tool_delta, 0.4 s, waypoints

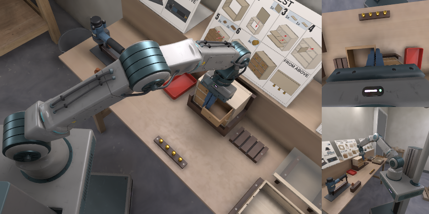R 201 852 516, -24 94 -23, -69 0 72, 3. Base. Camera 1030, 3 86 51, 100 -4 0

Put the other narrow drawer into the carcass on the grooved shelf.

R472500491500500499497 B500500500
